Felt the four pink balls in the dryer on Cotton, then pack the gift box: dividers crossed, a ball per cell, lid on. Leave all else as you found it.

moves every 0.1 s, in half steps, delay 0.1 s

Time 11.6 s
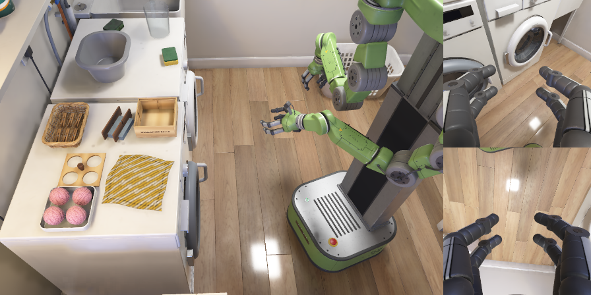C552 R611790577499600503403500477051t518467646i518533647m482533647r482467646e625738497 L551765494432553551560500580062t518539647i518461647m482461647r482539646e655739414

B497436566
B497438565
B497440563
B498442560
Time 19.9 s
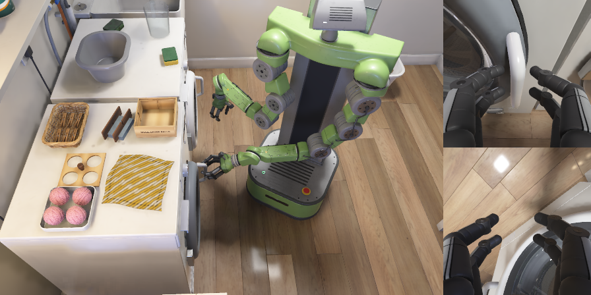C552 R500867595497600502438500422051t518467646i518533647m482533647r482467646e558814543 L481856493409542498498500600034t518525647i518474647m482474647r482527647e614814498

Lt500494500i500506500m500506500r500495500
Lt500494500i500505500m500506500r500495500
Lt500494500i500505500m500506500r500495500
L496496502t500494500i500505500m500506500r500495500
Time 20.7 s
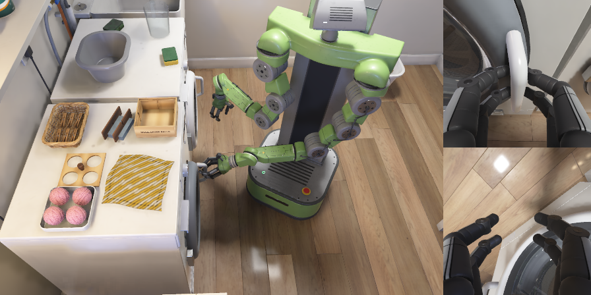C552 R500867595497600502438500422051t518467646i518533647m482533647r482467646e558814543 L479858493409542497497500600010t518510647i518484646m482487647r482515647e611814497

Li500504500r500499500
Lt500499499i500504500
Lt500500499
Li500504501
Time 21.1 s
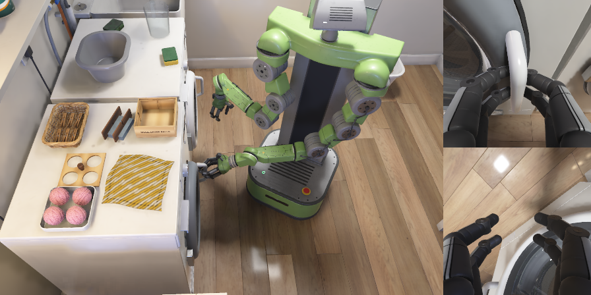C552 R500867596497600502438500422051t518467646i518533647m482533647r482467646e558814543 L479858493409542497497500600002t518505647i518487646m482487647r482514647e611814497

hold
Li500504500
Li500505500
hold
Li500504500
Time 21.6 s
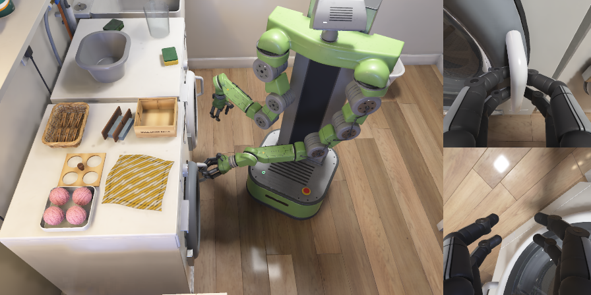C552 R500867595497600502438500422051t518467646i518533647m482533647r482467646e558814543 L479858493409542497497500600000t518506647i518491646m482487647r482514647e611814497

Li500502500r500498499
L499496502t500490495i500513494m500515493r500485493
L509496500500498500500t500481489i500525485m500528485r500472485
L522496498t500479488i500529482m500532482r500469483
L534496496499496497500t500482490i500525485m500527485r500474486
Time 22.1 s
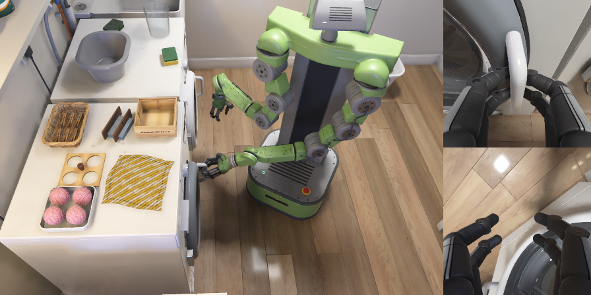C552 R500867596498600502438500422051t518467646i518533647m482533647r482467646e558814543 L480857493409542497496500600000t518504646i518494645m482489646r482511646e612814497

L551496495500494496500t500480488i500527483m500531482r500471483
L578496489501492489500t500478487i500530481m500533479r500467480
L594496485502490485500t500477486i500530481m500533479r500468480
L597496475502486480500m500534477
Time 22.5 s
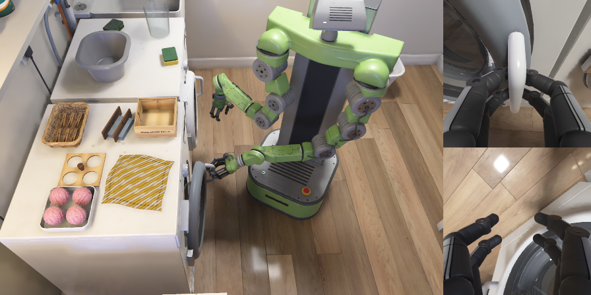C552 R500867595497600502438500422051t518467646i518533647m482533647r482467646e558814542 L491857491411545493492500600000t518505646i518496644m482489647r482508645e621816498

L605496465504484477500m500536476r500471481
L610498457506482473500m500539474r500473482
L608498449505480471500m500541472r500475483
L605500440506478469500m500544470r500477484
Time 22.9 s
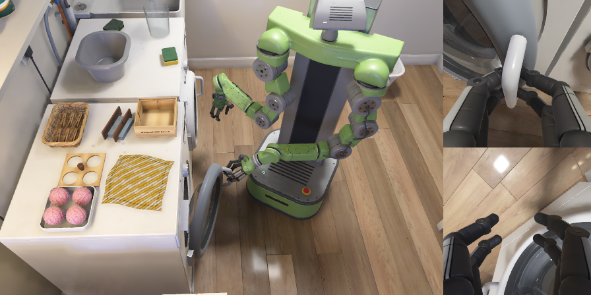C552 R500867596497600502438500422051t518467646i518533647m482533647r482467646e558814543 L512856486417555488486500599000t517507645i518498643m482480651r482504645e639817499

L602504434507476467500i500526483m500547469r500479486
L600506426508474466500i500526482m500548470r500474481
L597510419508470466500
L593512410507468467500t503469485i500525484m500548472r500477484
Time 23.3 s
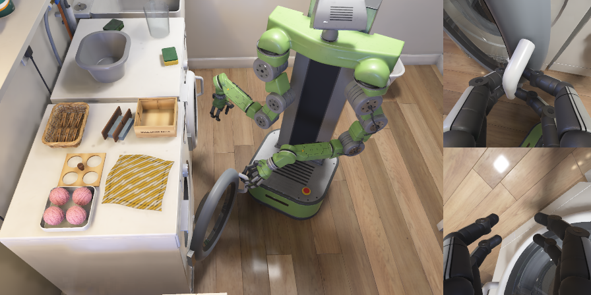C552 R500867596497600502438500422051t518467646i518533647m482533647r482467646e558814543 L536855473429569486478498598002t515515647i518497644m482475651r482501642e654813502

L588516403505466466500t503470487i500523485m500545476r500483489
L582520397503466467500t504467486i500526483m500545476r500482488
L576522391503468470500t505465485i500528480m500542477r500481487
L571518396504478477500i500527480r500475485
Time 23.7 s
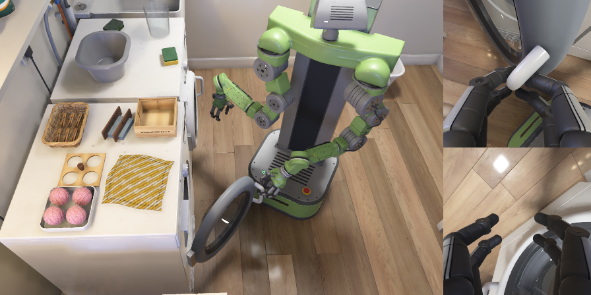C552 R500867596497600502438500422051t518467646i518533647m482533647r482467646e558814543 L552856458443581483468498595000t516505645i518496646m482487647r482507644e655812506

L564508396502494485500i500528480m500533480r500472483
L557504392500508491500t501477486i500528480m500532480r500472483
L552502389499518497500t500476486e450510467
L547500386497524501500m500529482e450510446
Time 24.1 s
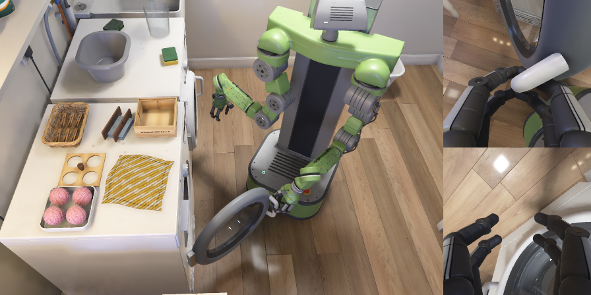C552 R500867595497600502438500422051t518467646i518533647m482533647r482467646e558815542 L568857435453587487471499596000t518505646i518497645m482494644r482503641e644812503

L542500386497528501500i500529479r500476486e452504427
L534498384499530502500e457496406
Re500498500 L530498383498530503500e462492393
L522498381498530503500
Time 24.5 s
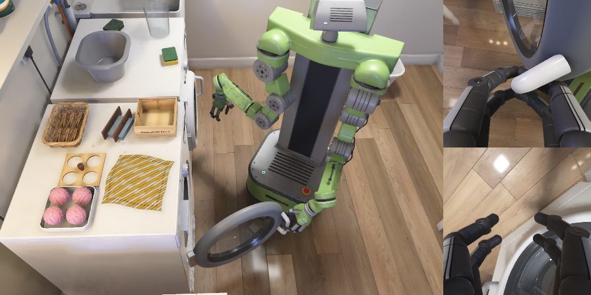C552 R500867595497600502438500422051t518467646i518533647m482533647r482467646e558815543 L577857412451587497492499600000t518506646i518496645m482494644r482503641e636812485

L516498383499530502500
L509500383499528502500
L504498387498528503500
L498498411498522503500
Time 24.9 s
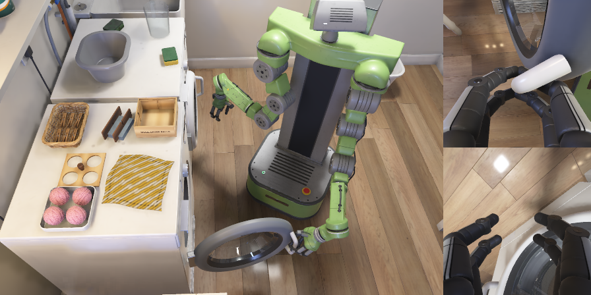C552 R500867595497600502438500422051t518467646i518533647m482533647r482467646e558815543 L581857389451587507513499599000t518506646i518496645m482493644r482503641e631804459

L496498438499516502500
L494498471
hold
hold
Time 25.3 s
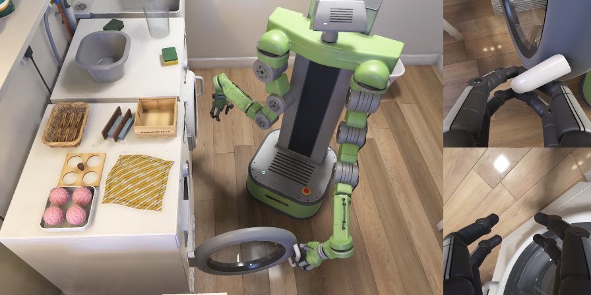C552 R500867595497600502438500422051t518467646i518533647m482533647r482467646e558815543 L581857380452587511520499598000t518506646i518496645m482493644r482503641e629798448

hold
L496498500t501481489i500523485m500523487r500482490
L497498498t500493497i500509496m500508496r500493497
L498498496t500501500i500499500m500499500r500500501
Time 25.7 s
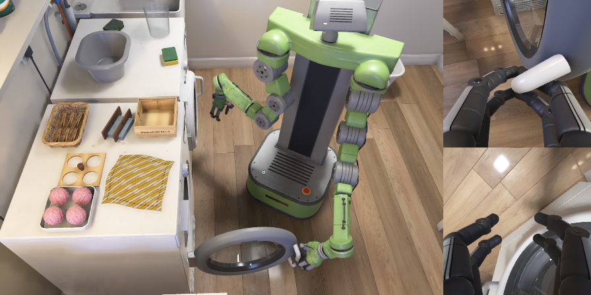C552 R500867595497600502438500422051t518467646i518533647m482533647r482467646e558815543 L581857380452587510520499598000t518506646i518496645m482493644r482503642e629799449

L500496496t500501500r500501500
L504496493t500502499i500499499m500500499r500502500
L512492491i500498500m500499500r500503500
L536482489t500506499i500493500m500495500r500507501
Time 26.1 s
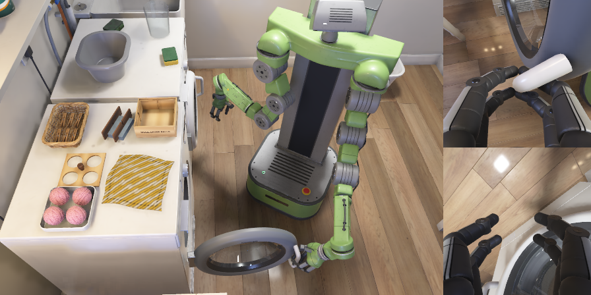C552 R500867595497600502438500422051t518467646i518533647m482533647r482467646e558815543 L582857379451587510520499598000t518509646i518494645m482490645r482505642e629798447

L560468488t500514500i500486501m500488501r500515503
L571448485497496501500t500520500i500483499m500482502r500521504
L560426484498490503500t500522499i500480498m500479501r500524503
L527410485497480505500t500517500i500480500m500479501r500524502
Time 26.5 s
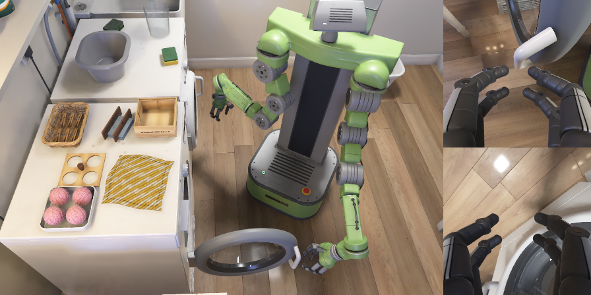C552 R500867595497600502438500422051t518467646i518533647m482533647r482467646e558815543 L594847375449586507516501599041t518530646i518473646m482474646r482525646e635796447

L495396485496474507500t500514500i500483500m500479500r500522501
Re500498500 L478388485496470507500t500514500i500484500m500480500r500521500e497486510
L474386485495470509500t500512500i500487500
L476388486495470509500m500493500r500507500
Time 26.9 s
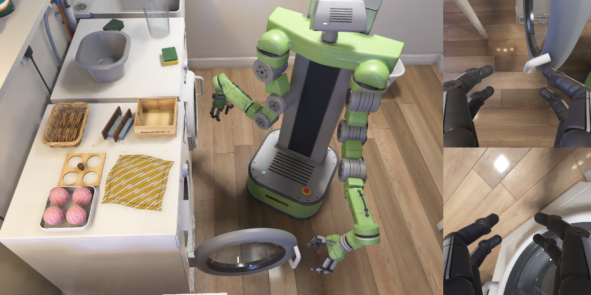C552 R500867595497600502438500422051t518467646i518533647m482533647r482467646e558815543 L592827372446584495498504600075t518546646i518455646m482453647r482547647e635793449

L476388486495468509500m500498500
L475386483495468509500
L472388484495468509500
L468390484495468509500
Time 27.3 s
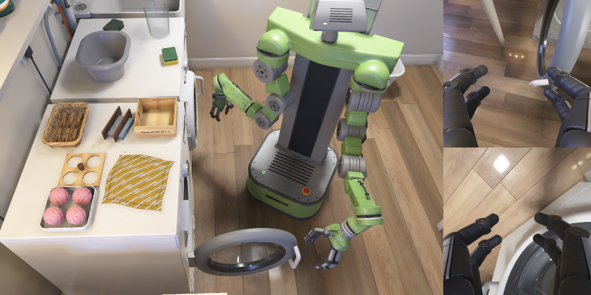C552 R500867595497600502438500422051t518467646i518533647m482533647r482467646e558815543 L586801367444580477472507596086t518551646i518449646m482449647r482552647e632786449

Re500498500 L465394485494466510500e478474490
L459396483494464510500
L453398482492462509500
L448404482492462509500
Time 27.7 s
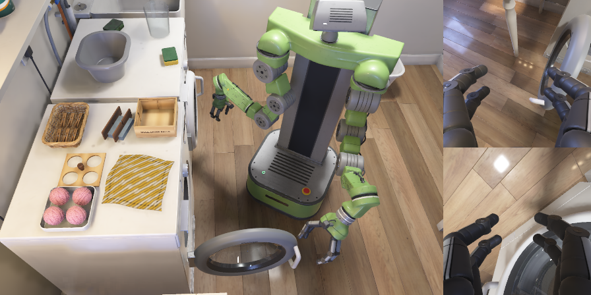C552 R500867595497600502438500422051t518467646i518533647m482533647r482467646e558814543 L577779363447575460448508585086t518551646i518449646m482449647r482552647e627779447

L448410482491462511500
L446418481491462511500
L442424481491462511500
L439428481492462509500
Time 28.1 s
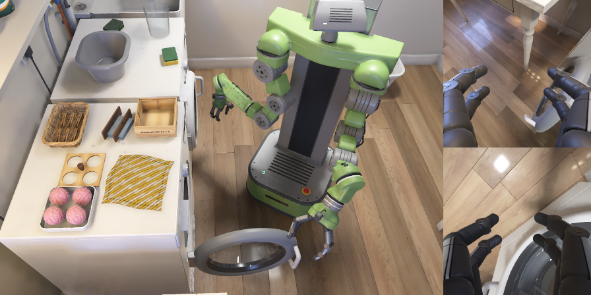C552 R500867595497600502438500422051t518467646i518533647m482533647r482467646e558814543 L568764359454569445429508570086t518551646i518449646m482449647r482552647e620773446

L438430483492462509500
L438432483491462511500
L437432480491462511500e435454493
L437432480492462509500e432446494
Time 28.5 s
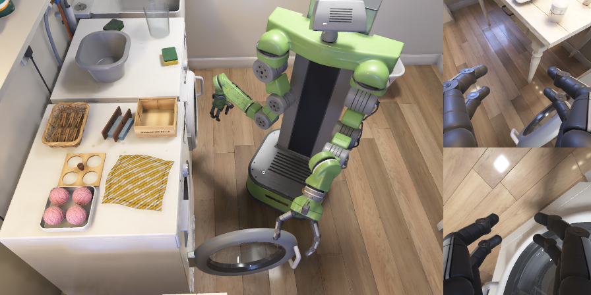C552 R500867595497600502438500422051t518467646i518533647m482533647r482467646e558814543 L555749354466563431412505547086t518551646i518449646m482449647r482552647e608764444

L439434481492464509500e431442495
L449446485493470508500e444446498
Re500504500 L463462488494478506500e461456501
L482478495495488504500
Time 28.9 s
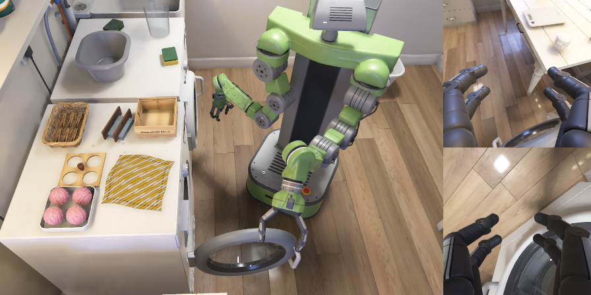C552 R500867595497600502438500422051t518467646i518533647m482533647r482467646e558813543 L543737350480559422403501525086t518551646i518449646m482449647r482552647e594752443

L496492500
hold
L503502499500500500500
hold
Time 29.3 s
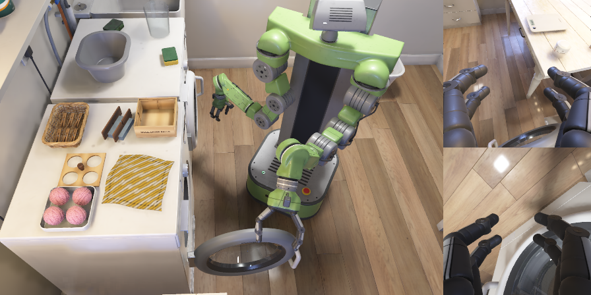C552 R500867595497600502438500422051t518467646i518533647m482533647r482467646e558814543 L542735349482557420402500522086t518551646i518449646m482449647r482552647e592749443

L502500501
B504500494
B511500483
B519500469
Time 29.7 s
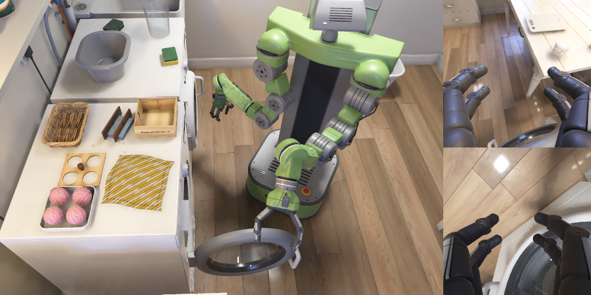C552 R501867596497600502436500423051t518467646i518533647m482533647r482467646e557814542 L538734350480557420403500524086t518551646i518449646m482449647r482552647e589749442

B526500457
B533500446
B539499437
B543499430
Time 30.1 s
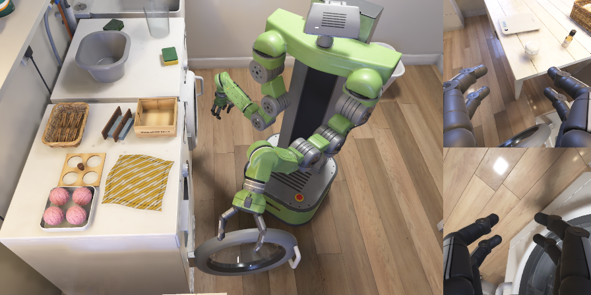C552 R503867599498600502427500431051t518467646i518533647m482533647r482467646e553814539 L509735350471557423407500536086t518551646i518449646m482449647r482552647e575749437

B546498424
B548498421
B549498419
B549498420
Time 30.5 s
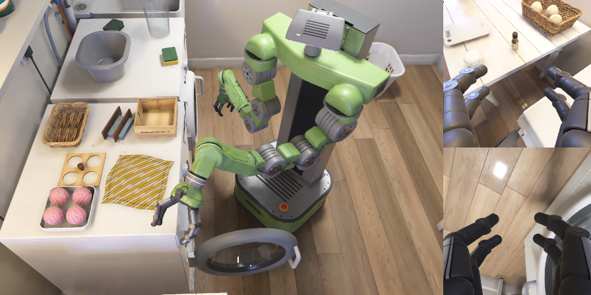C552 R509867605498600503413500451051t518467646i518533647m482533647r482467646e541814534 L453735362453557433418500558086t518551646i518449646m482449647r482552647e535749429

B547498423
B543498430
B539499437
B533499445
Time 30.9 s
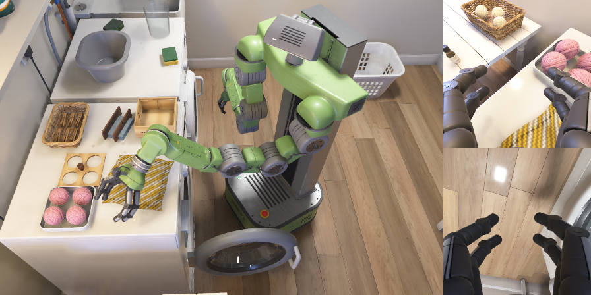C552 R513867608499600503405500469051t518467646i518533647m482533647r482467646e534814533 L413735380441557443430500572086t518551646i518449646m482449647r482552647e510749431

B527500455
B519500468
B512500481
hold
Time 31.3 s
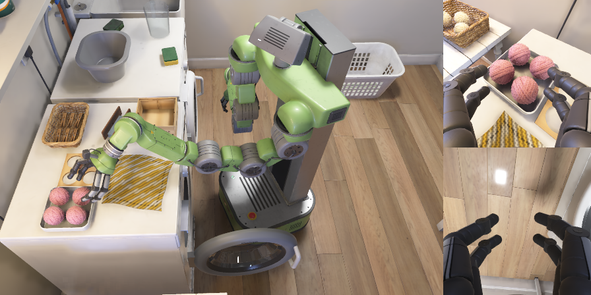C552 R517867610499600503402500480051t518467646i518533647m482533647r482467646e527814533 L390735395435557450439500579086t518551646i518449646m482449647r482552647e490749435

hold
hold
hold
hold
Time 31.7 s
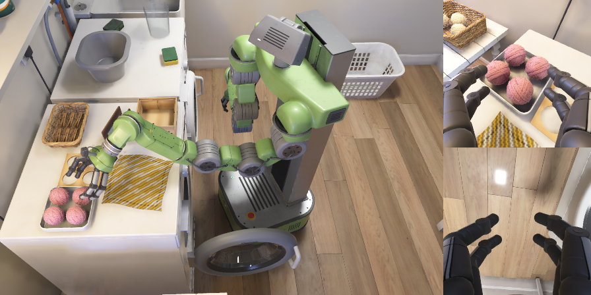C552 R517867610499600503402500481051t518467646i518533647m482533647r482467646e527814533 L390735396434557451440500580086t518551646i518449646m482449647r482552647e489749435

hold
hold
hold
L497510498t500494501i500505500m500504500r500497500
L490522497t500488501i500510500m500510500r500491500
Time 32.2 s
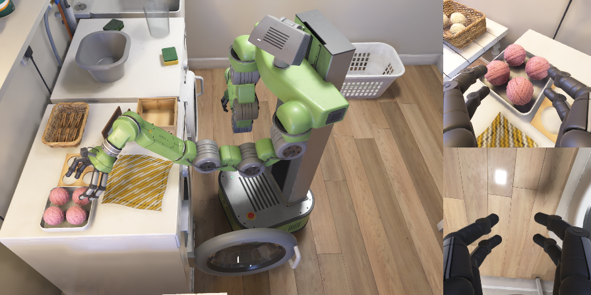C552 R517867610499600503402500481051t518467646i518533647m482533647r482467646e527814533 L389735396434557451440500580086t518551646i518449646m482449647r482552647e489749435

L487534495t500487500i500513500m500512500r500489500
L485536494t500492500i500513500m500512500r500489500
L485534494i500512500m500512500r500488500
L488526498t500494500i500511500m500512500r500488500
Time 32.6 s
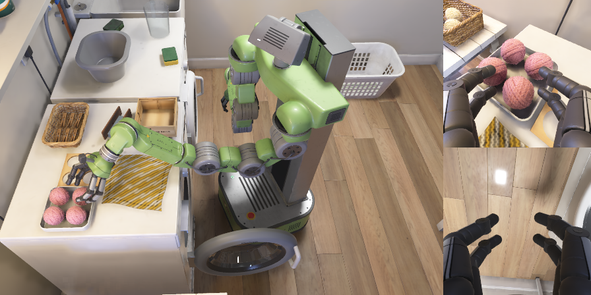C552 R517867610499600503402500481051t518467646i518533647m482533647r482467646e527814533 L386742395435557451440500580059t518538647i518463646m482461647r482540647e488752435

L494512499t500490500i500505500m500505500r500490500
Lt500495500i500504500m500499500r500500499
L501504498t500495500m500500499r500501500
L501504498t500496499i500508499m500509499r500491499
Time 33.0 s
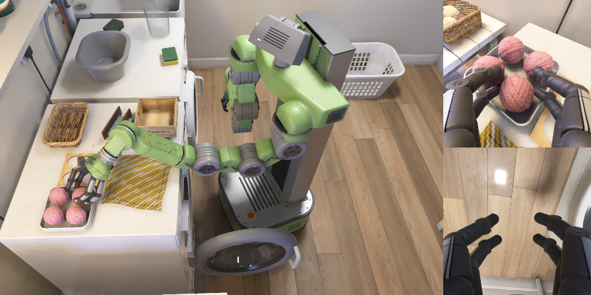C552 R517867610499600503402500481051t518467646i518533647m482533647r482467646e527814533 L385744395434557451440500580044t518531647i518470646m482464647r482534647e488753435

Lt500489497i500517496m500521496r500480496
Lt500483494i500526491m500530492r500470491
Lt500488496i500519493m500528492r500473492
Lt500508503i500486504m500506500r500495500
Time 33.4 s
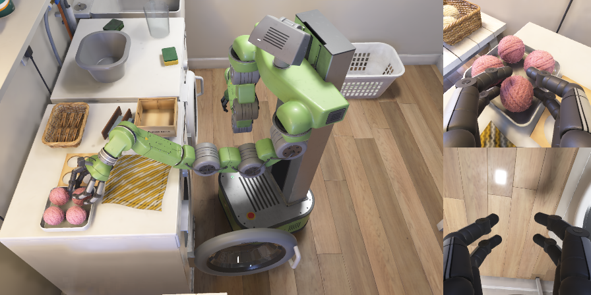C552 R517867610499600503402500481051t518467646i518533647m482533647r482467646e527814533 L384745395435557451440500580011t518517643i518490641m482467646r482532646e488753435

Lm500506500r500495500
Lm500507500
Lm500508500r500493500
Lm500509499r500492499
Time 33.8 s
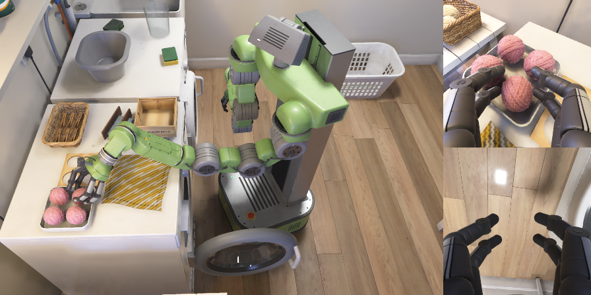C552 R517867610499600503402500481051t518467646i518533647m482533647r482467646e527814533 L384745395435557451440500580038t518527647i518473647m482468647r482533647e488753435

L504496500m500509499r500491499
L505496499m500509499r500490499
Lm500510498r500490498
Lr500489498
L503498499m500511498
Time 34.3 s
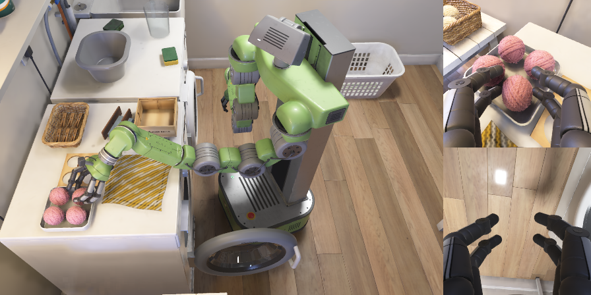C552 R517867610499600503402500481051t518467646i518533647m482533647r482467646e527814533 L385745395434557451440500580040t518528647i518472647m482469647r482531648e488753435

Lr500488498
L506488501m500512497r500488497
L509470505r500487497
L526452510m500512497
L552440518499500502500m500513497r500487497
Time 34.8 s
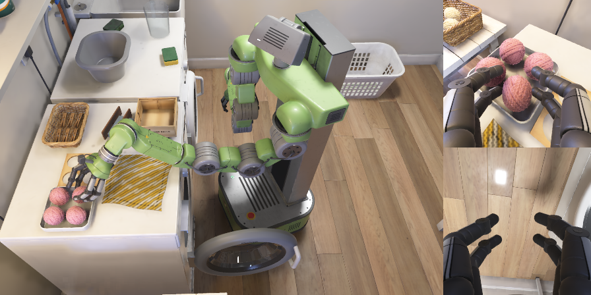C552 R517867610499600503402500481051t518467646i518533647m482533647r482467646e527814533 L386741395435557451440500580040t518528647i518472647m482470647r482530647e488752435

L578450521498498503500r500487496
L600476522498496503500m500513497r500487496
L612500522496496502500r500487496
L614508521495496504500
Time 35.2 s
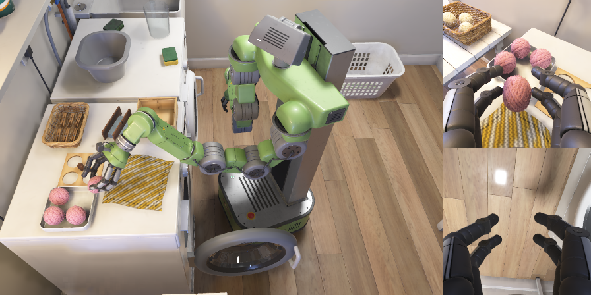C552 R517867610499600503402500481051t518467646i518533647m482533647r482467646e527814533 L403733400434555449439500579040t518528647i518472647m482470647r482529646e493755437

L614508521m500514496r500487497
Re500498500 L614506521498496503500e553554516
Re500496500 L614506521498496503500m500514496e552552518
L614508521496496502500m500514496
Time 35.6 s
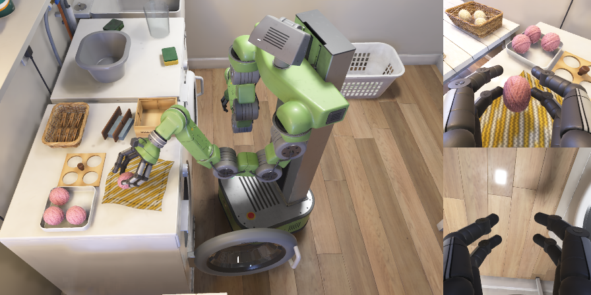C552 R517867610499600503402500481051t518467646i518533647m482533647r482467646e527814533 L426735405432550446438500578040t518528647i518472647m482471647r482528646e505768441

L616508522496496502500
L615508524496494502500
L615508524498494503500
L613508523498496503500
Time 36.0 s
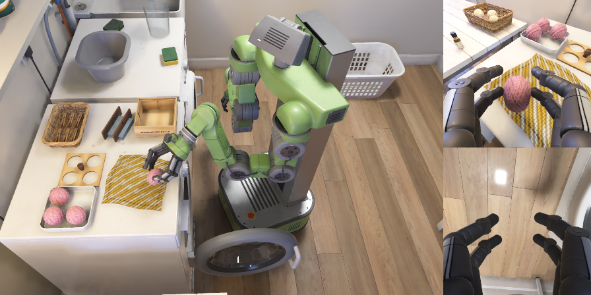C552 R517867610499600503402500481051t518467646i518533647m482533647r482467646e527814533 L449736410432546443436500576040t518528647i518472647m482472646r482528646e518778445

Re500498500 L614510521497496501500m500513497e556532518
Re500496500 L613516523497496501500e555532520
L603532524501498498500
L591554526506500494500
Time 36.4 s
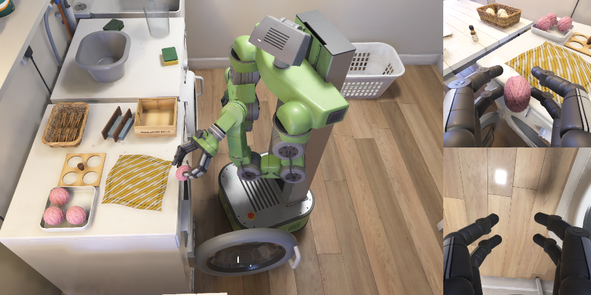C552 R517867610499600503402500481051t518467646i518533647m482533647r482467646e527813533 L472739415432543441434500575040t518528647i518472647m482473646r482528646e530785449

L568578525509504489500e608536492
L541596526512506484500m500512498r500487498e621530477
L518608522514508480500e617522472
L503612518514510480500e599518476
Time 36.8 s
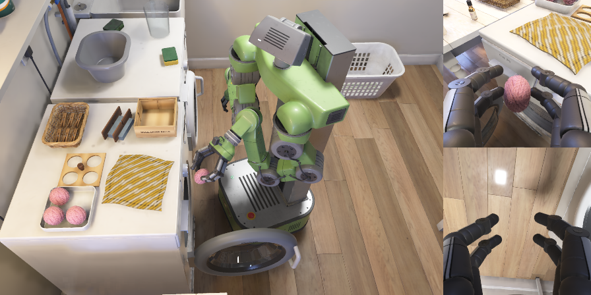C552 R517867610499600503402500481051t518467646i518533647m482533647r482467646e527813532 L484756420434552446437500578040t518528647i518472647m482473646r482528647e551793448

L497614517513512482500
L496612516512514484500
L495612513511516485500r500488497
L494612510510518487500
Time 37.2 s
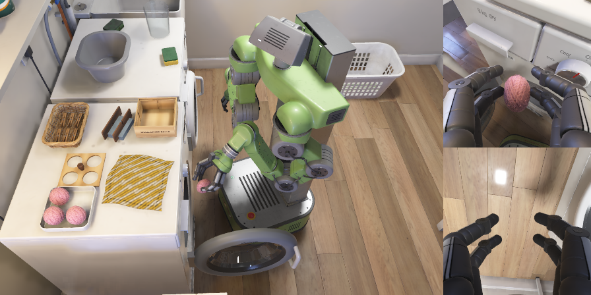C552 R517867610499600503402500481051t518467646i518533647m482533647r482467646e527813532 L484780424437564457444501583040t518528647i518472647m482473647r482527647e569799444

L495612509507518488500
L496612507505520491500
L496612507502522492500m500511498
L496612507502524492500r500489497
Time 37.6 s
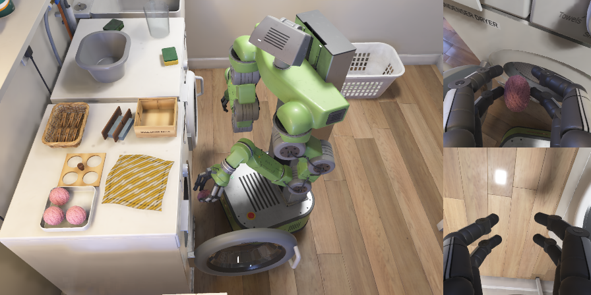C552 R517867610499600503402500481051t518467646i518533647m482533647r482467646e527813532 L483804426437571468456501590040t518528647i518472647m482473647r482527647e583804445

L493612508504524493500
L493612508504522493500m500511497
L490612510504522493500
L482612511503522495500
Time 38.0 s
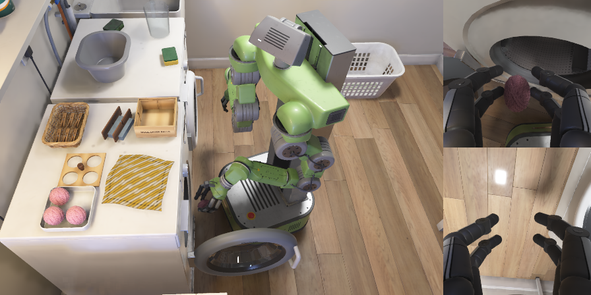C552 R517867610499600503402500481051t518467646i518533647m482533647r482467646e527813532 L481827428437575480471501596040t518528647i518472647m482472647r482527647e592807449

Re500508500 L472608512502520497500e500506509
L463604516501518498500m500510497r500490497
L452598519502516501500
L441592522501514505500
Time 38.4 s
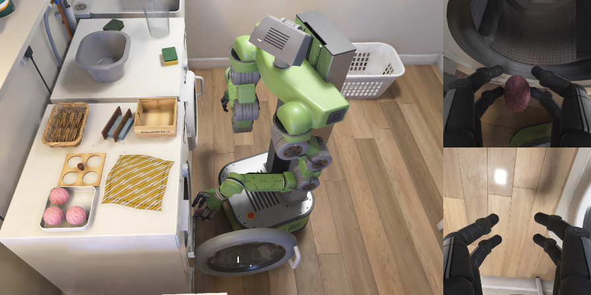C552 R517867610499600503402500481051t518467646i518533647m482533647r482467646e527814533 L474852432436576491486500599040t518528647i518472647m482473647r482527647e589810450

L433588524501512507500m500510497r500490497
L425582526499510506500
L420576528499508506500
L416572530501508507500
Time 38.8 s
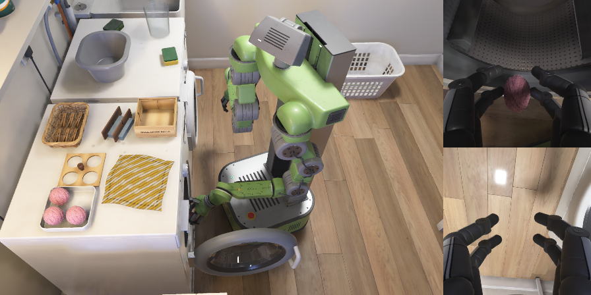C552 R517867610499600503402500481051t518467646i518533647m482533647r482467646e527814533 L459870437432574495493500600040t518528647i518472647m482473646r482527646e577816447

L412566528501506507500m500509497r500491497
L408560528500504504500
L404554531501504503500
L401548533
